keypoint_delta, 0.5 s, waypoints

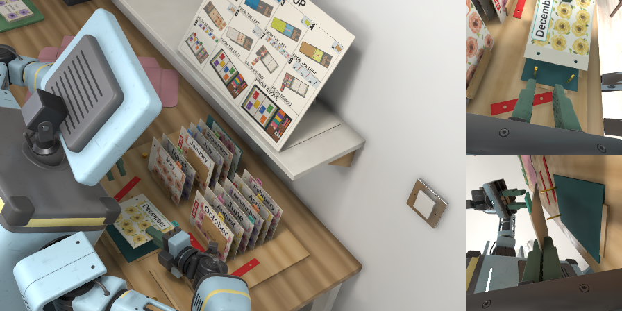R -66 1293 960, -69 20 69, 12 98 -17, 1. L -174 1286 1138, 42 68 -59, -82 1 -57, 24. Base. Camera 1380, 7 72 69, 99 -10 0

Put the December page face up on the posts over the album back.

R483510516502502502501493504 L500500500500500500500500500 B500500500
